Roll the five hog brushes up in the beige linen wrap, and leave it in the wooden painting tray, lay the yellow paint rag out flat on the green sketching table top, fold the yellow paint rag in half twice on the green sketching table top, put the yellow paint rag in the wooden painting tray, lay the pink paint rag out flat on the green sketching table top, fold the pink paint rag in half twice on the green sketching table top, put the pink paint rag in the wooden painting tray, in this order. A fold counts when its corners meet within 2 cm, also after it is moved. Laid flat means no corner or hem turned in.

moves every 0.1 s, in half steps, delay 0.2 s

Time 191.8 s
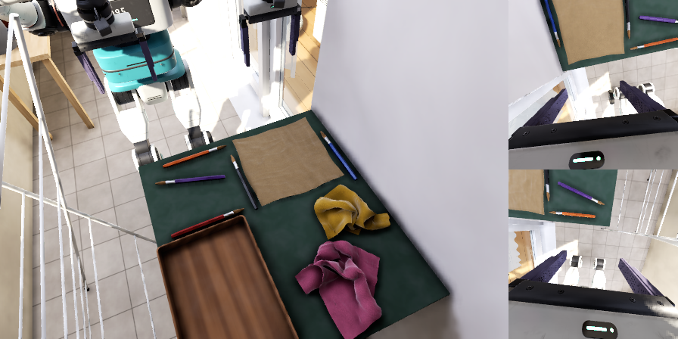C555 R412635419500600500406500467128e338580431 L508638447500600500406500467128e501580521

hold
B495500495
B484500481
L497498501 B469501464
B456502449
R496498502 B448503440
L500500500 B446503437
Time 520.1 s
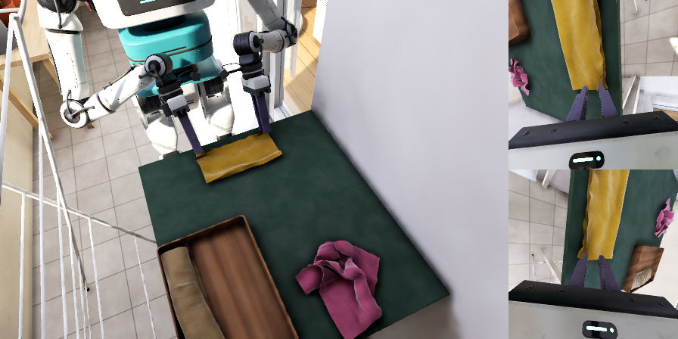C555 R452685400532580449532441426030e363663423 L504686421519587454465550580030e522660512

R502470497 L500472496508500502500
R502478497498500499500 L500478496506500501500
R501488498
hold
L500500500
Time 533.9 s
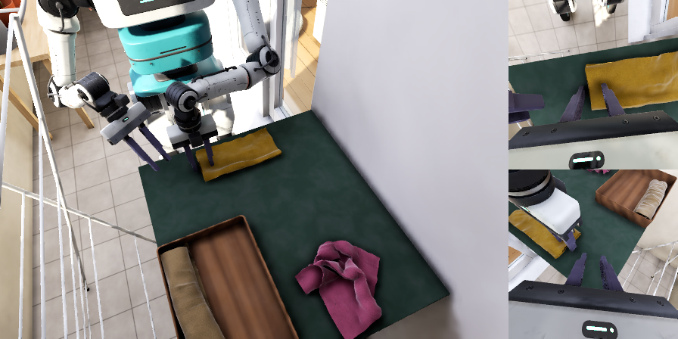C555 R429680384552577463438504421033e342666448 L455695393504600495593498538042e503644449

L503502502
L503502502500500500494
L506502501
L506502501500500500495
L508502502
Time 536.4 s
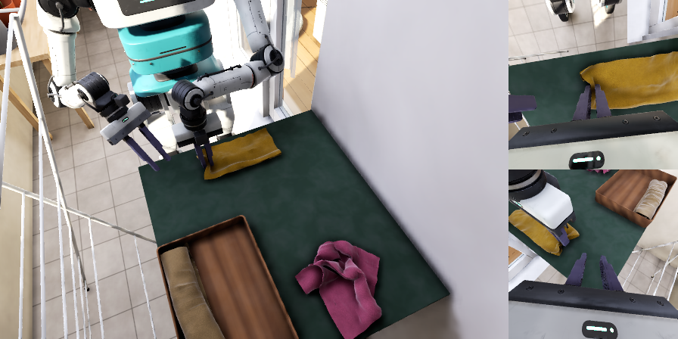C555 R429680384552577463438504421033e342666448 L458695394504600494593499538011e506645451

L505472503496500507500e529482498
L513464505495502509500e548472501
L521458508493502512500e558474511
L530456513492502514500e557484522
L534456513491502511500
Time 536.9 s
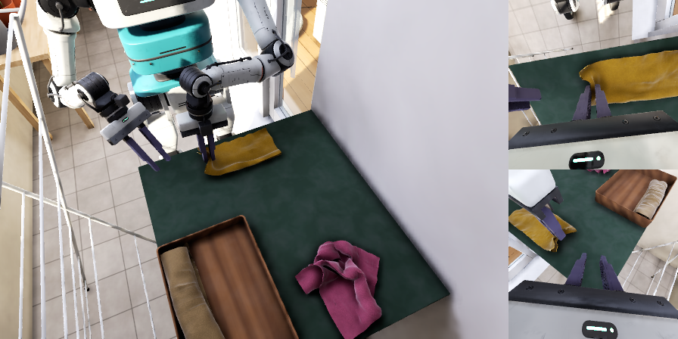C555 R429680384552577464438505421033e342666448 L461687395497599489593507537011e513642452

L536462514492500509500
L536470517495500509500
L536474517495502509500
L536478514495502509500
L532482512495502509500
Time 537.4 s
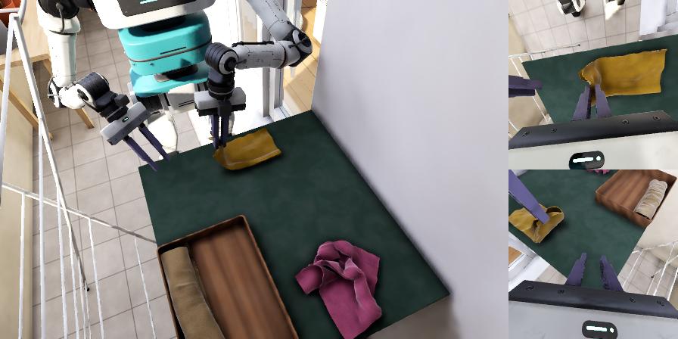C555 R429680384552577463438504421033e342666448 L469677398488598482592518536011e527639460

L526484511494502506500
L515490506495500504500
hold
hold
hold
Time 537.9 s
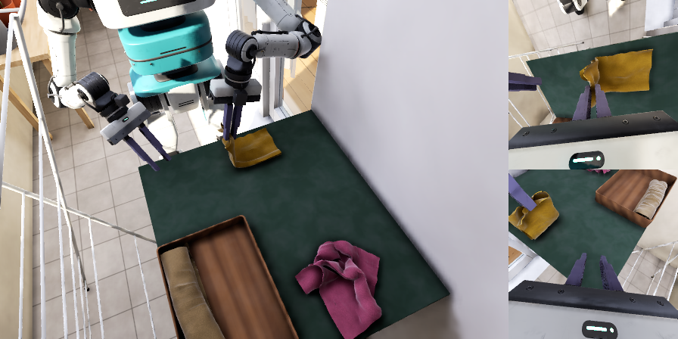C555 R429680384552577463438504421033e342666448 L477672402481595477591526533011e535638469

hold
hold
Le486516501
Le468536502
Le460544502
Le455542501
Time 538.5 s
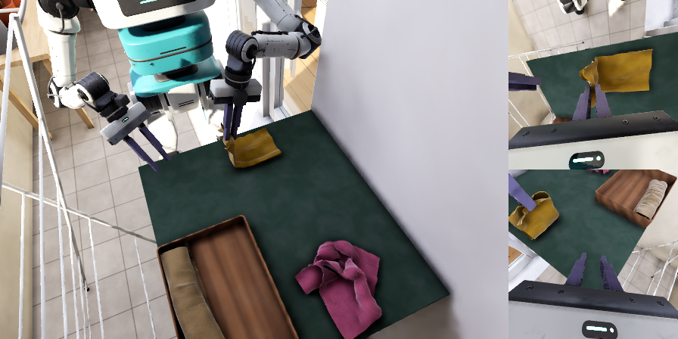C555 R429680384552577463438504421033e342666448 L477672402481595477591526533011e534639469

Le468528499
hold
hold
hold
L518500506498502503500e523492520
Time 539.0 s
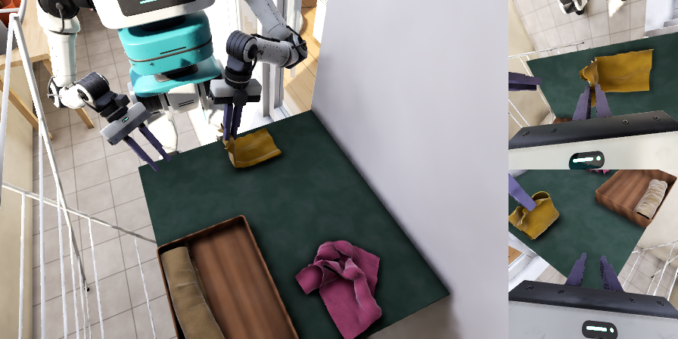C555 R429680384552577463438504421033e342666448 L477672402481595477591526533011e526648470

L534498513496502507500e545484541
L544498517495502509500e548486552
L544498519493502508500
L541504517496500507500
L537510515498500503500
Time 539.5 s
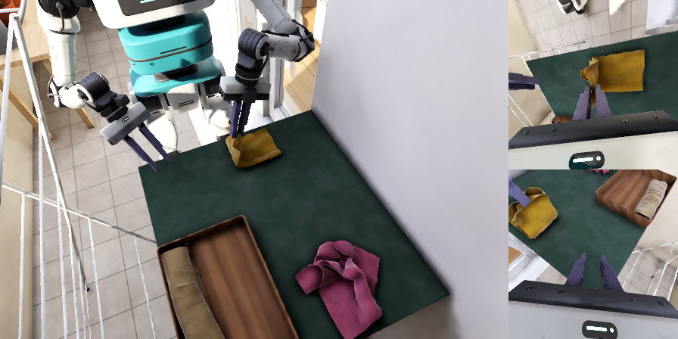C555 R429680384552577463438504421033e342666448 L482672403478594475590530532011e533646477

L536518514499500502500
L532522512498500503500
L530526513
L528526512497500501500
L524526510
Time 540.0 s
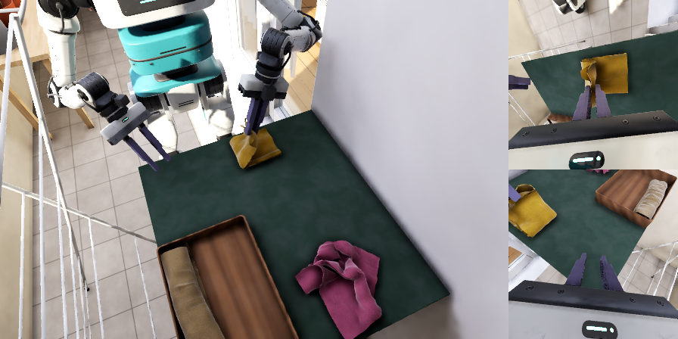C555 R429680384552577463438504421033e342666448 L492675408473592472589535530011e539645490

L523526509
L521526508
L518526508
L515522506
L513518505
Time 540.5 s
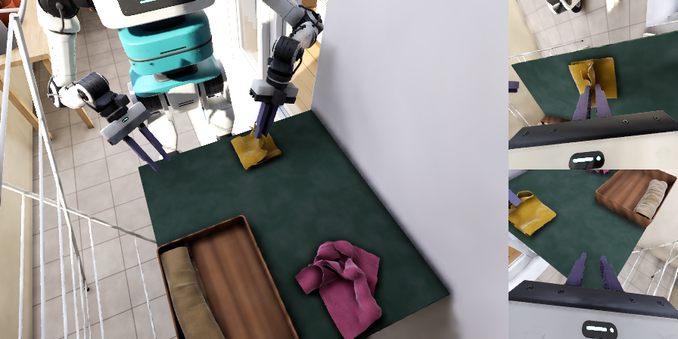C555 R429680384552577463438504421033e342666448 L500683411472591471588536530011e541644498

L508510502
hold
hold
Le493508500
Le476526497
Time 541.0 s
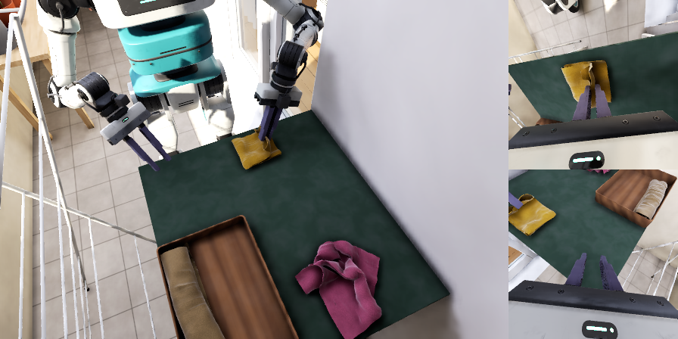C555 R429680384552577463438504421033e342666448 L503686412472591471588536530011e541644501

Le461542495
L500502500e453548493
L500502500500500500500e448546490
Le445544486
Le454534487
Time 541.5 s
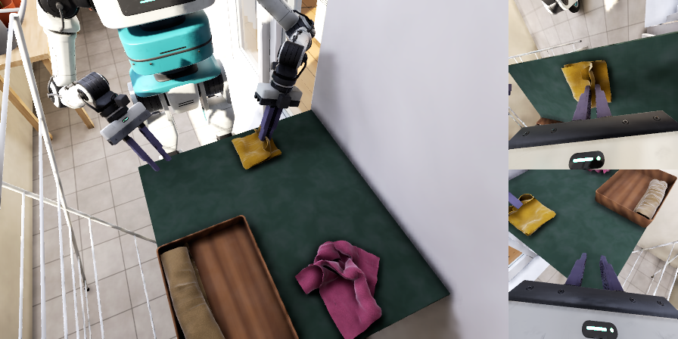C555 R429680384552577463438504421033e342666448 L503686412472591471588537530011e534652501

hold
hold
hold
hold
L504502500500502504500
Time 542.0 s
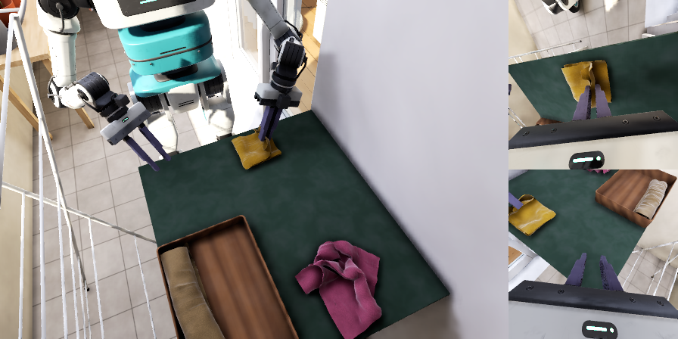C555 R429680384552577463438504421033e342666448 L503687412472591471588537530011e525659499

L510506503499502509500e512492514
L513510505499502509500e518488520
L513510505499500509500e516488521
L511508504498500511500
L509504505499502509506
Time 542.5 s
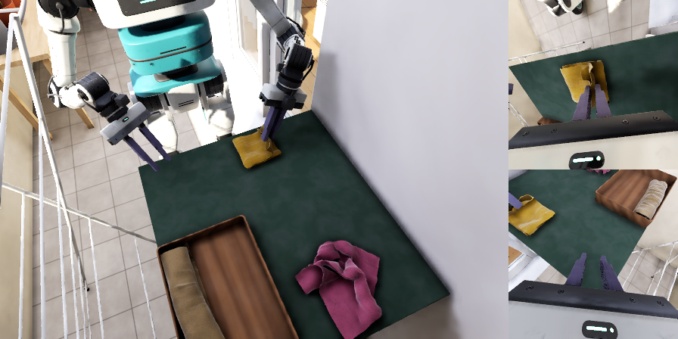C555 R429680384552577463438504421033e342666448 L505688413466590471586542528011e528657501

L503502502500502504500
L500502500501500503510
L500500500500500500504
L502498501500500500503
hold
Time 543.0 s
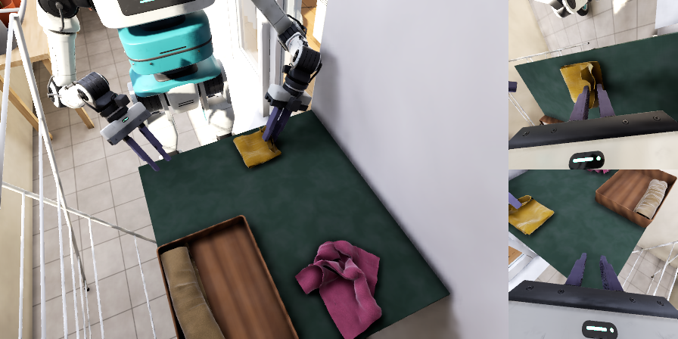C555 R429680384552577463438504421033e342666448 L506689413461587471584547528019e529656503

L502500501501500498500
L503500502500500496508
L508502502502500492500
L513502505505498491500
L518502506504498493500e519486504
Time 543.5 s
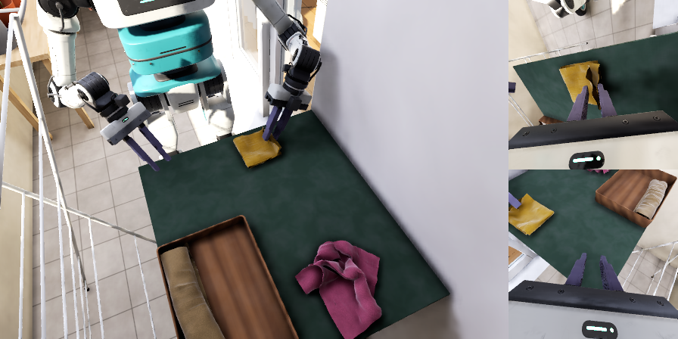C555 R429680384552577463438504421033e342666448 L507689414462588471585545528023e529656504

L521502508502498492500
L521502508503498490500
L521500508505498487503
L523498509506498485500e521482496
L520498510506498485500e525476496
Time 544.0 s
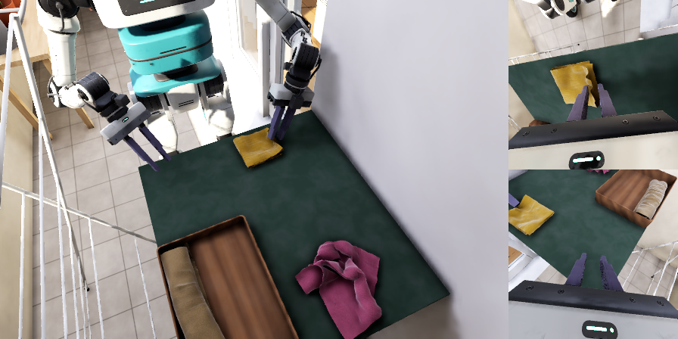C555 R429680384552577463438504421033e342666448 L511689416470592474588537531023e533653504

L518494508505496484506e522478494
L510488503499492490500
L500480500493488496500
L496474500489486498500
L496470500487486499505
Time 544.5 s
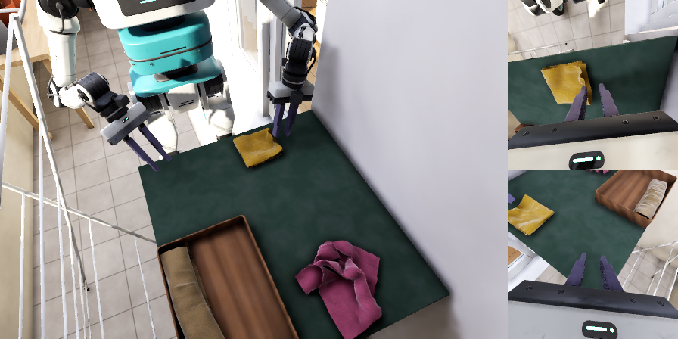C555 R429680384552577463438504421033e342666448 L516688417483596476590524535029e537649503

L496472500488486500500
L497474498489488498500
L497486498494492499500
hold
hold
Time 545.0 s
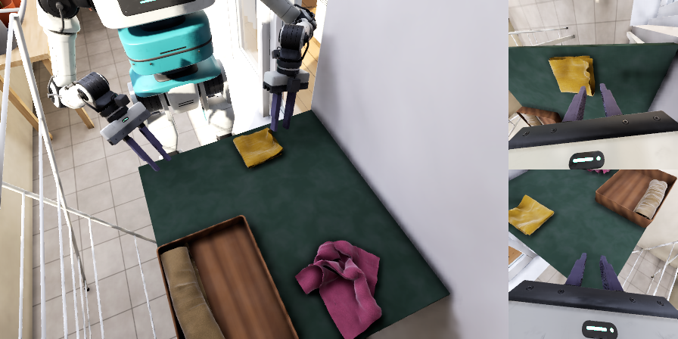C555 R429680384552577463438504421033e342666448 L515680417489592464585527544034e537649508

L500500500
L500500500499498502500
L497500501500488507500
L495502504502478513503
L494502506502474513500e482516508
L491502507502472513505
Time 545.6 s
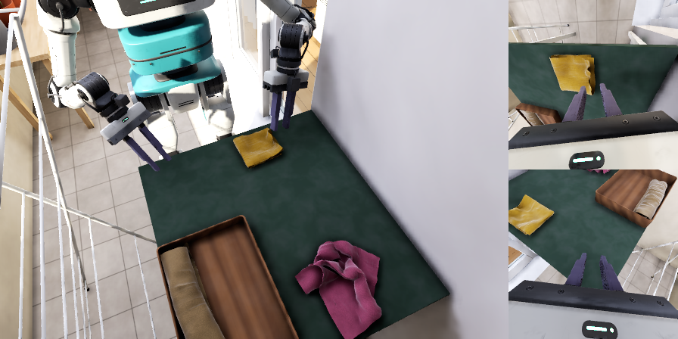C555 R429680384552577463438504421033e342666448 L515680417489592463582530548034e537649509

L491502507501472514500
L492502505501472514506
L491502507502472515500
L491502507503472514500
L492502505502472513500
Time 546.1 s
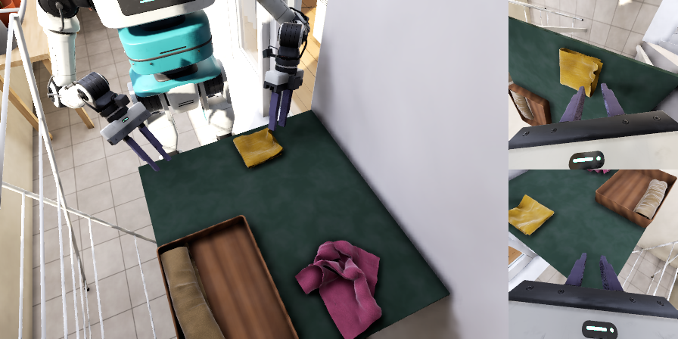C555 R429680384552577463438504421033e342666448 L513681419486591461562539568040e532653512

L492502502501472514500
L492504502503472514500e476520497
L493504500506470513503
L490504501508470514500
L488504500508472514500
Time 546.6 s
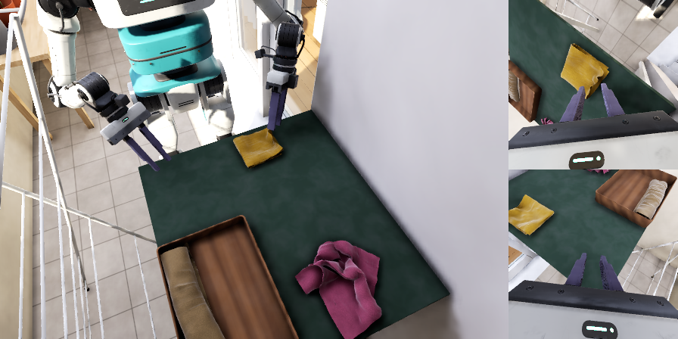C555 R429680384552577463438504421033e342666448 L510681420485590459536544582040e527657513

L488504500508472514500e492506490
L487504499508470514500e501498494
L488506500508470514500e499500495
L490506501508472514500e500500496
L490508501510472515500e504498498
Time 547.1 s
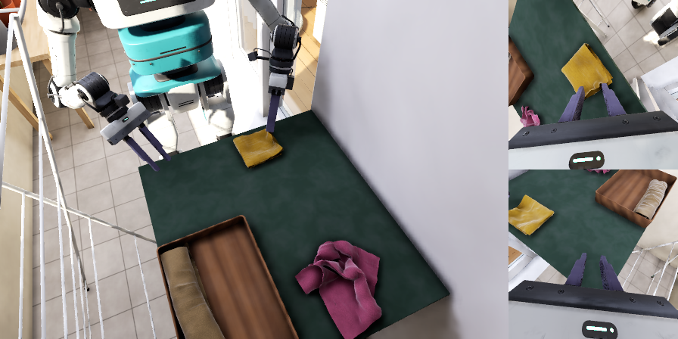C555 R429680384552577463438504421033e342666448 L507682420484591461505540592043e523660510

L491508499507470516500e498502496
L494508499507470516500e486510496
L496510500508474514500
L497514501508482510500
L498520503510492503500e508496495
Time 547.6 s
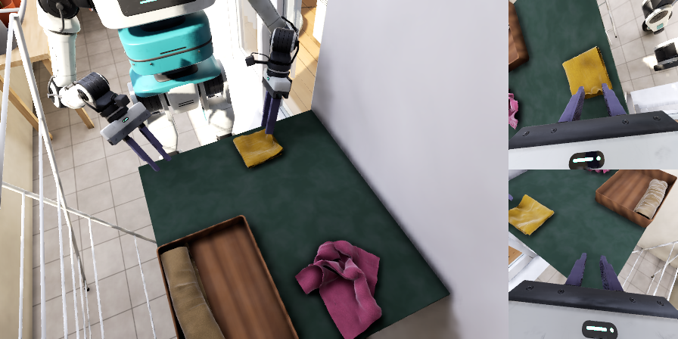C555 R429680384552577463438504421033e342666448 L505684420482591463474531591043e522661509

L498524503510498503500e518490497
L501526503510498503500e515490498
L501522503510496503500
L499516502508496502500
L499508502504498500497
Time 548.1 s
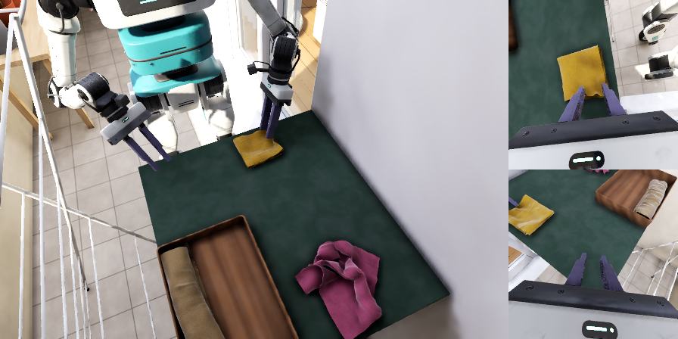C555 R429680384552577463438504421033e342666448 L504690420480593470464522591043e523660508

L500502500
hold
L500500500500502500496
hold
L500500500500500500503
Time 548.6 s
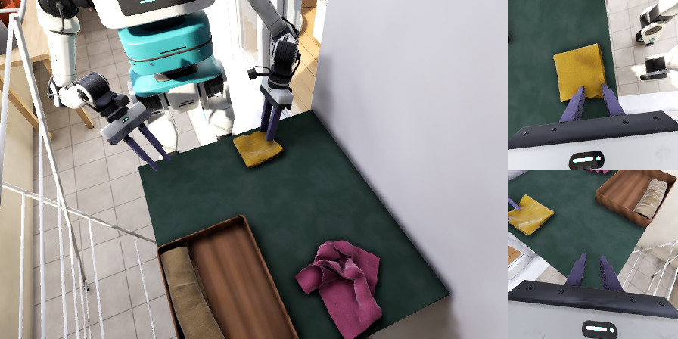C555 R429680384552577463438504421033e342666448 L504692421480594473462518591040e523660507

hold
hold
hold
hold
hold
L500498500
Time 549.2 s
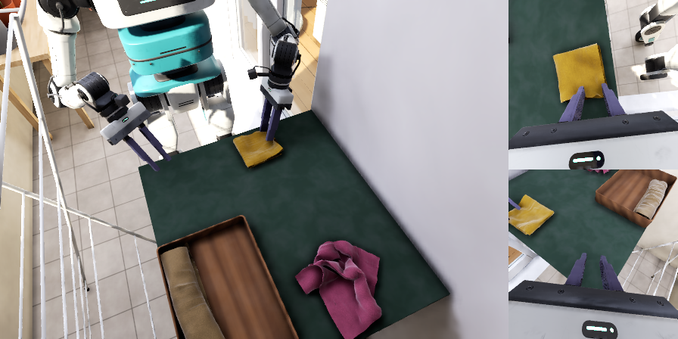C555 R429680384552577463438504421033e342666448 L504692421480594473463518591042e523660507

L501488498494498499500
L500476496487496499500
L502468497485496498500
L502466497487494499500
L503476495492486502500
L503488495496476507500
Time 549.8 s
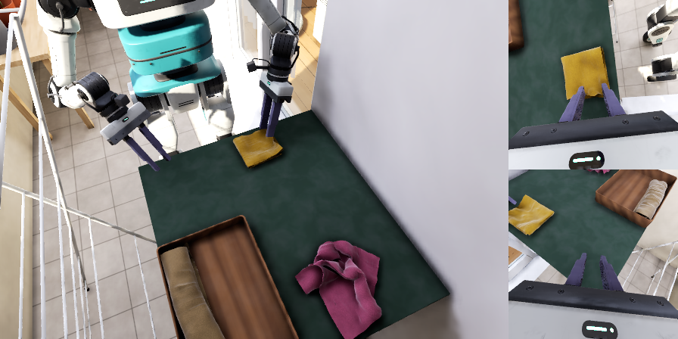C555 R429680384552577463438504421033e342666448 L504686420481592465461526588042e523660510

L504494493498470508500
L503494490499470509500
L504494489499470509500
L507494488497470510503e474514494
L507496488497470510500e471514494
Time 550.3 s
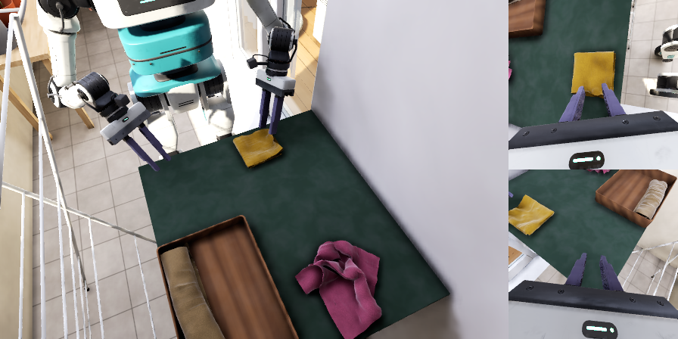C555 R429680384552577463438504421033e342666448 L505683418485589457439526575042e520662511

L508498486499470509500
L508498486499470509500
L508498486498470508504
L507498488498470508500
L506498490499470509500
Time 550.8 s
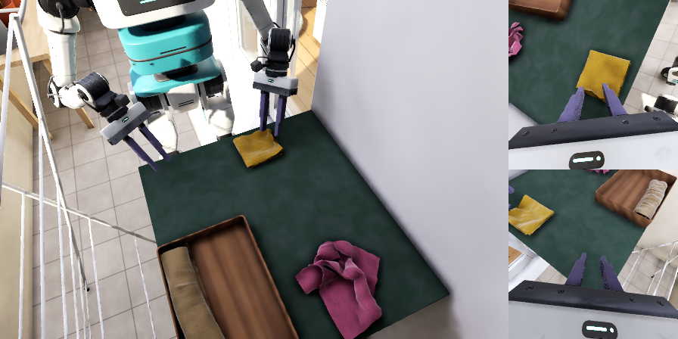C555 R429680384552577463438504421033e342666448 L507682414490587452418520554046e513666509

L503498490500470512500
L505500491500468512500
L505500491500468512500
L504500493500468512500
L504500493502468513500e466510482
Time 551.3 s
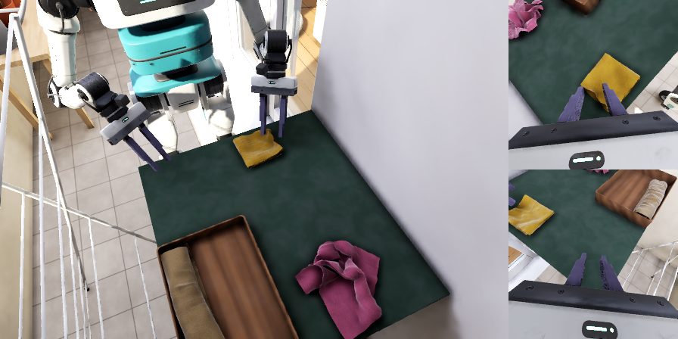C555 R429680384552577463438504421033e342666448 L509682412496586450404512527046e507668506

L504500493502470513500
L502500492501470514500
L504500493499468513500
L503500495500468512500
L503500495502468513500
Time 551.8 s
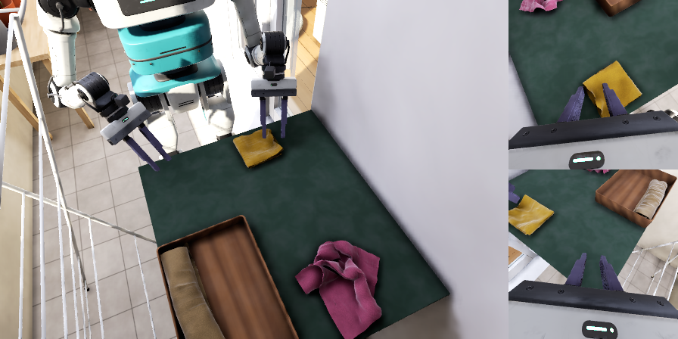C555 R429680384552577463438504421033e342666448 L510682410500587450400499497046e499670501

L503500495502468513500
L502500497502472513500
L501500498500482507500
hold
hold
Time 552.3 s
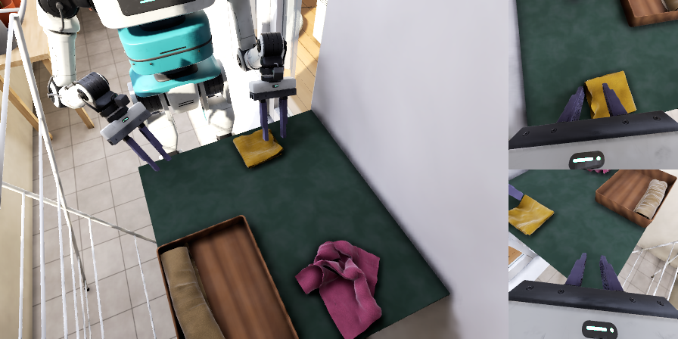C555 R429680384552577463438504421033e342666448 L511682408504587452406487469046e491671497

hold
Le516498505
Le545496515
Le567490521
Le575484523
Le574478521
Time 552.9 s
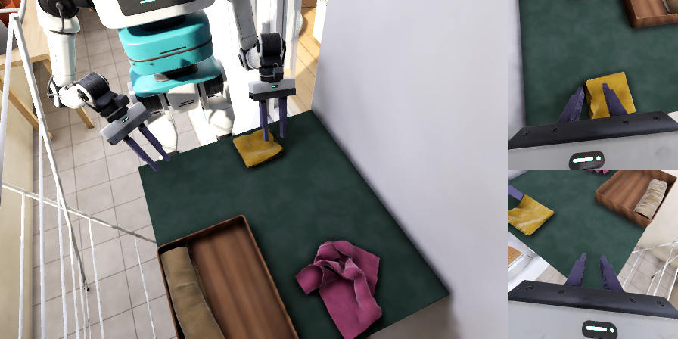C555 R428680384552577463438504421033e342666448 L511682408505587452406488468046e495671498

L498500499e573474518
Le571470517
Le571466514
Le561468511
hold
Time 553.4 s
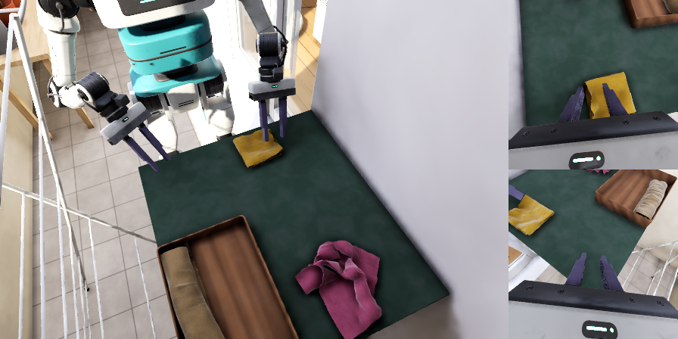C555 R429680384552577463438504421033e342666448 L511682408505587452406488468046e515665503

hold
L499506502508500502503
L499514502519500504506
L497518501523500504500
L497520501521498503509
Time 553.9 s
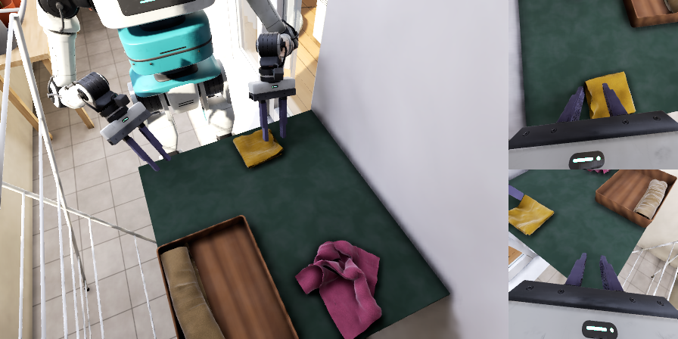C555 R429680384552577463438504421033e342666448 L511683409505589454406488468046e523661503

L496520502521498503500
L498518503520498505500e510488467
L499520502517498503500e518484478
L501522503511500502500e513488489
L501522503509500501500e504496493
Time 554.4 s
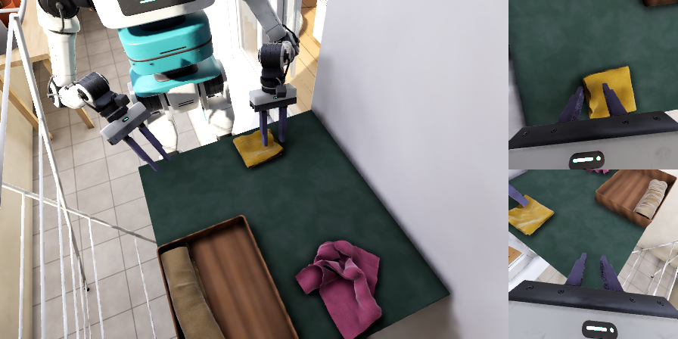C555 R428680384552577463438504421033e342666448 L510688409501596473407491464046e523659492

L501522503509500501500e501498491
L499518502509500501500e502496489
L499512502509500501494e507492488
L499506502e511490493
L499502502502500501489e513490498
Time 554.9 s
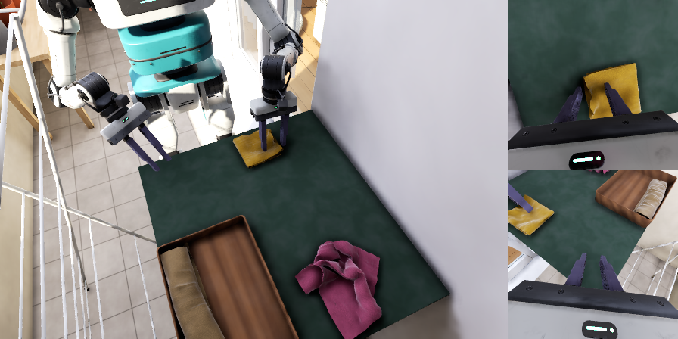C555 R429680384552577463438504421033e342666448 L510694410501598483407494463055e525657489

L496500500
L495500497500500500489
L493502496
L492502498500500500493
L490500497
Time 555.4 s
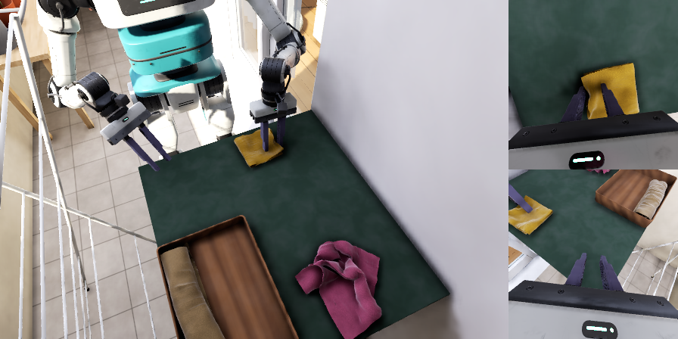C555 R429680384552577463438504421033e342666448 L509694410500599485407495463039e527655487

L490502497500500500495
L490502497
L492500498500500500494
L493502496
L495502497500500500495
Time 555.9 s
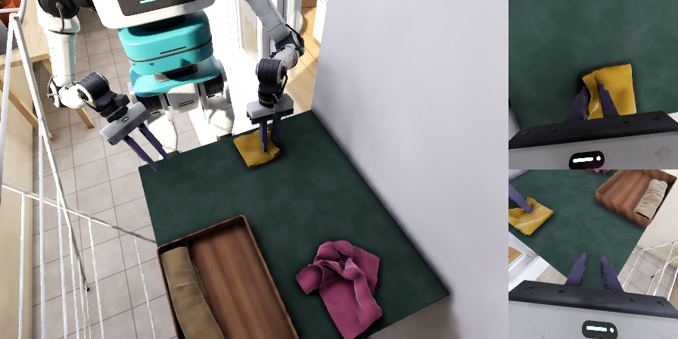C555 R429680384552577463438504421033e342666448 L507694409500599485407495463027e526656486

L495502497
hold
hold
L500502500500500500492
L500502500500500500492
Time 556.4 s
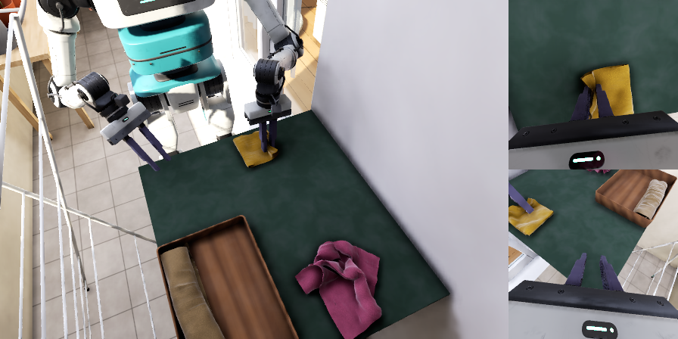C555 R429680384552577463438504421033e342666448 L505694408500599485407495463016e525656485

L500502500
hold
hold
hold
hold
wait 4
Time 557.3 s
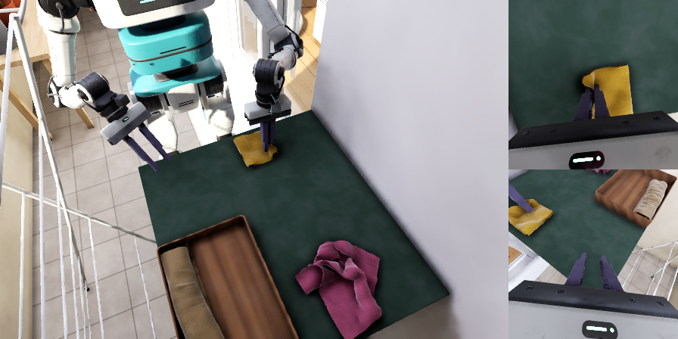C555 R429680384552577463438504421033e342666448 L505694408500599485407495463007e525656485

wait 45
L500496500497500501500
L498492499495500501500
L498486499493500500495
L498484499493500500500
L500484500493500500500
L499484502495500501500
L498486499495502501500
